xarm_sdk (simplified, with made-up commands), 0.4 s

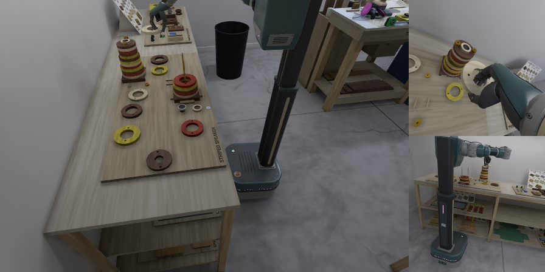R 572 -227 1136, 2 0 -100, 95 -32 1, 24, tips 15 27 124, 23 66 125, 6 66 125, -10 42 56, -22 42 51. Base. Camera 391 1035 1584, -3 -70 -71, -100 5 -1
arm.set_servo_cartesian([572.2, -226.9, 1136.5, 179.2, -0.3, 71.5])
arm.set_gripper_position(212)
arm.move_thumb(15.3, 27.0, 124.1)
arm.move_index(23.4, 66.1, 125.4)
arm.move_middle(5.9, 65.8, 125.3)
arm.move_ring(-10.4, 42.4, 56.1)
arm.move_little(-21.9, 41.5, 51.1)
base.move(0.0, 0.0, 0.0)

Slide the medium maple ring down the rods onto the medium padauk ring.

arm.set_servo_cartesian([507.3, -125.0, 1140.1, 179.6, 0.1, 69.6])
arm.set_gripper_position(79)
arm.move_thumb(16.3, 50.1, 117.0)
arm.move_index(22.5, 55.1, 122.1)
arm.move_middle(5.7, 53.8, 120.3)
arm.move_ring(-10.6, 42.7, 55.9)
arm.move_little(-21.6, 41.5, 51.1)
base.move(0.0, -0.1, 0.0)
